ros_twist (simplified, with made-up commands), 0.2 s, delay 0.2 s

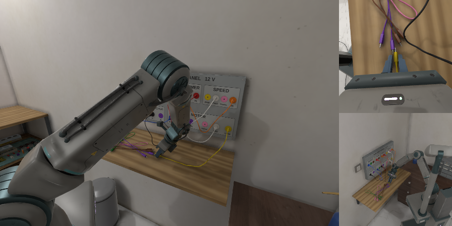R 477 327 15, -29 43 -85, 83 56 0, 15. Base. Camera 212 -313 487, 42 84 -34, 90 -44 2

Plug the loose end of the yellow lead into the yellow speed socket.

twist: {linear: {x: 0.000, y: -0.002, z: 0.025}, angular: {x: 0.00, y: 0.00, z: 0.00}}
gripper: {position: 0.000}
cmd_vel: {linear: {x: 0.000, y: 0.000}, angular: {z: 0.00}}
